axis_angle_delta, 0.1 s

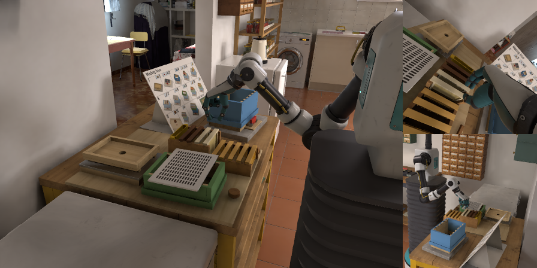R 480 -294 170, 3 0 -100, 100 1 3, 18, tips 15 30 124, 23 63 125, 6 64 125, -10 40 67, -21 39 60. Base. Camera 171 683 572, 31 -85 -42, -94 -35 1

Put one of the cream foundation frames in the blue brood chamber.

position: -0.1 1.1 -0.9; rotation: 0.03 1.00 0.00 0.6; gripper: 1.9; thumb: 0.0 0.0 0.0; index: 0.0 0.0 0.0; middle: 0.0 -0.1 0.0; ring: 0.0 0.0 0.0; little: 0.0 0.0 0.0
base: 0.0 0.0 0.0
